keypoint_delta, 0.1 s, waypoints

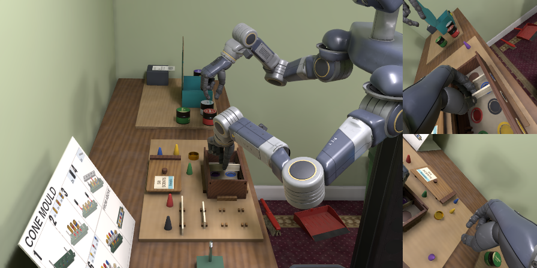R 59 538 1479, 0 100 0, -95 0 -31, 6, tips 15 32 125, 16 61 125, 6 43 75, -10 40 66, -21 39 60. L 99 685 1247, 0 100 4, 9 4 -100, 0, tips 15 -40 124, 24 -53 125, 7 -54 125, -10 -42 56, -22 -42 51. Base. Camera 755, 2 42 91, 100 -4 0

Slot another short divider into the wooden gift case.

R501500500502501501493500499t500500500i500500500m500500500r500500500l500500500 L500510500500500500500500500t501490496i498505498m500504498r500500501l501500500 B500500500
